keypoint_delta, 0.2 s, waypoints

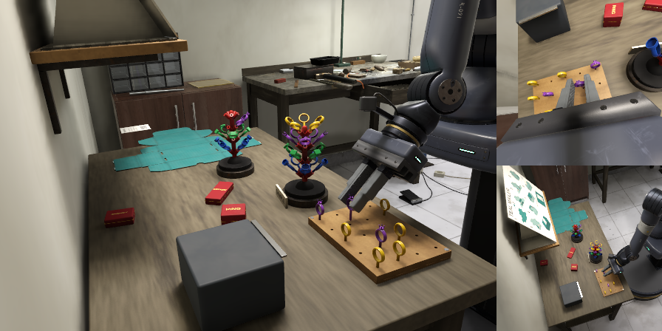R 157 291 564, -65 71 -26, -37 0 93, 21. Base. Camera 1151, -2 36 93, 100 6 0

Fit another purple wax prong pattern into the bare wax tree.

R494453501499504510505505503 B500500500
